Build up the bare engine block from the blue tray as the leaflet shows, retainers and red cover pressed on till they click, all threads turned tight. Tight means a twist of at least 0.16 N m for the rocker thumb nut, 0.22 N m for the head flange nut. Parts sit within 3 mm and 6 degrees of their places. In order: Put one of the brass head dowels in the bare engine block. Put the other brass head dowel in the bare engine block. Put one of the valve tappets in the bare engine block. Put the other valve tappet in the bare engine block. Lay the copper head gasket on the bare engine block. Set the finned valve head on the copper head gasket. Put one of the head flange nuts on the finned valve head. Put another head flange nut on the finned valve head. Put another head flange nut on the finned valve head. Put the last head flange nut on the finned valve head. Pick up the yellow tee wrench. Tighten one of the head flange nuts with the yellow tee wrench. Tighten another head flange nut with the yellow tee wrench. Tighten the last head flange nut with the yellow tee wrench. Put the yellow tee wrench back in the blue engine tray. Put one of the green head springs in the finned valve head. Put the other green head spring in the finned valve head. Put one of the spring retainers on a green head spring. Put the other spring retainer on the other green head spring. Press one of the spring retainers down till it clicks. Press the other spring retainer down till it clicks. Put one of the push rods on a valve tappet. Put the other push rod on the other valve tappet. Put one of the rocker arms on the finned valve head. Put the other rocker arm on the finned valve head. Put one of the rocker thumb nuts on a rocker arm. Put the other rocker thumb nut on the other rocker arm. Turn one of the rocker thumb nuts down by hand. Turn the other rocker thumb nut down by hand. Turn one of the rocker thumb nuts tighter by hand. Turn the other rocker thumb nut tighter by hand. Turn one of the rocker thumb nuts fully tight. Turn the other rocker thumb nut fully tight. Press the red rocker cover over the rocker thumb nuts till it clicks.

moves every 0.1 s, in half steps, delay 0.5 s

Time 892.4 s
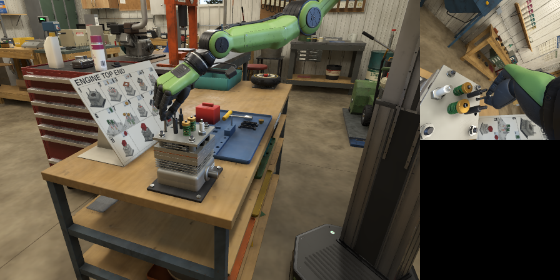C525 R472555410462592514437486423000t515538624i516555625m507545564r490543557e566498457

Rt500497500i500503500
Ri499503500m500499503r500499503
Rm500498504r500499505
R500496500t500499500m500500503r500499505
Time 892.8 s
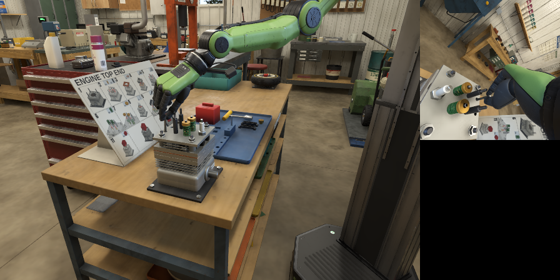C525 R472555410462592514437486423000t515537624i516556626m507545565r490543557e566498457

R500478500i500501500m500498504r500499505
R500464500m500498504r500499504
R502472499m500499504
R502490499r500500502
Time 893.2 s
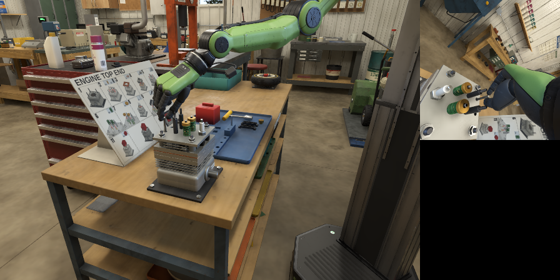C525 R472555410462592514437486423003t515534624i516560626m507544567r490542560e566498457

Rr500500501
Rm499501502
hold
hold
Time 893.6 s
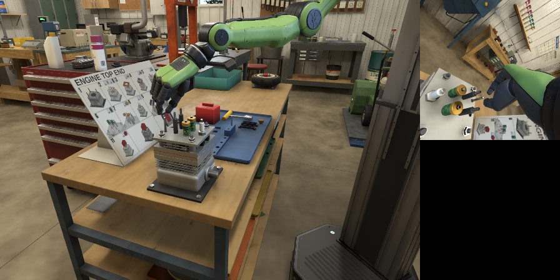C525 R472550410462591514437486423003t515533624i516561626m507542571r490540565e567499457

R502488512497504499500t500497500i500502500
R505482528497508499500
R511500553499512496500
R518528576498516494500
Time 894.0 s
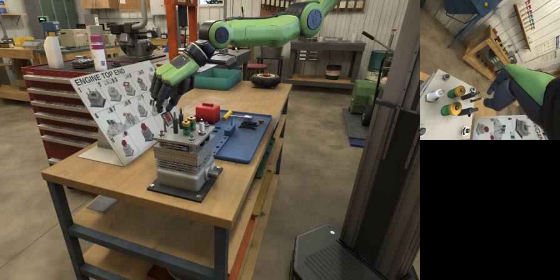C525 R472550410462592514437486423004t515533624i516561626m506543574r490540566e567499457

R522546588498520492500
R525550591498520492500
R529550590498520494500
R533548590498520494500
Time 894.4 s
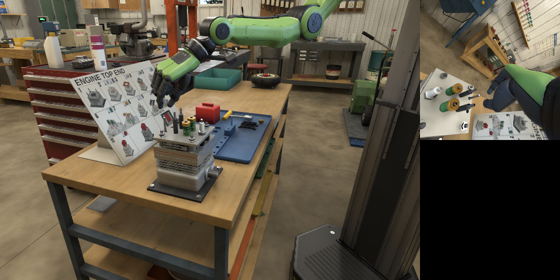C525 R472548414464592514434486426007t515531624i516562626m506543574r490540566e568502459

R538544593499520496500
R540540592501518496500
R544538593501518496500
R546532592499518496500
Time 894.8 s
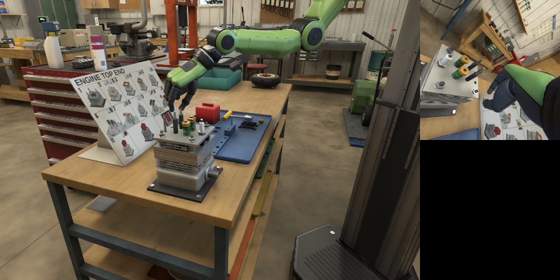C525 R479559435471594518423488438008t515530624i516562626m506543574r490540566e576512473

R552530590501518496500
R556524589501516497500
R562518587501516497500
R565514586499516498500
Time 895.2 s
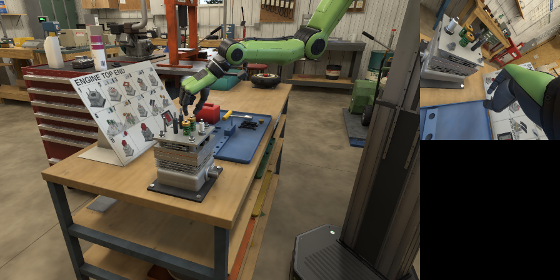C525 R486566452477595520415490448008t515530624i516562626m506543574r490540566e583517483

R569510583499514498500
R573508577499512498500
R574510567499510498500
R568516556
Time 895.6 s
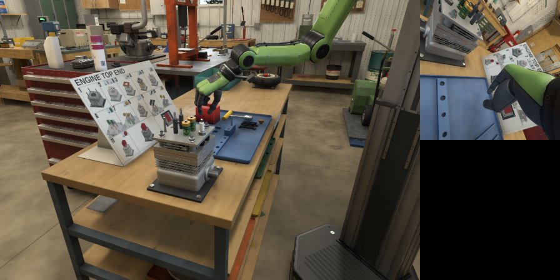C525 R498572471481595523409492459008t515530624i516562626m506543574r490540566e594521498

R545528536501500497500
R522538516501498497500
R507528502
R502510499500498500500
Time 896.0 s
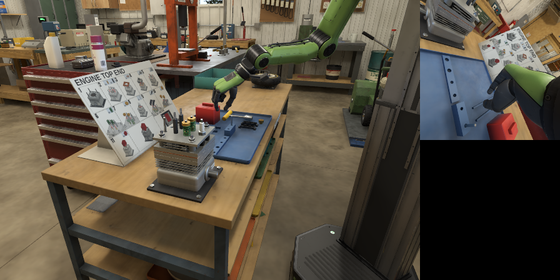C525 R513575489485596524405493468008t515530624i516562626m506543574r490540566e607521516

hold
hold
R500500500
hold
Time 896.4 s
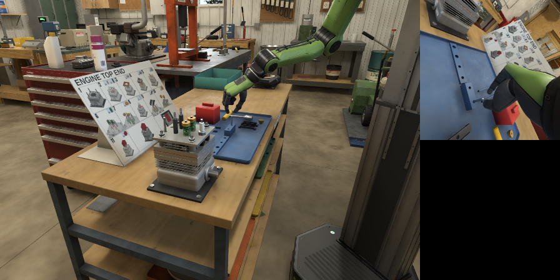C525 R521581495486596524405494469008t515530624i516562626m506543574r490540566e615518524

hold
hold
R499510498
R499520498500498500500
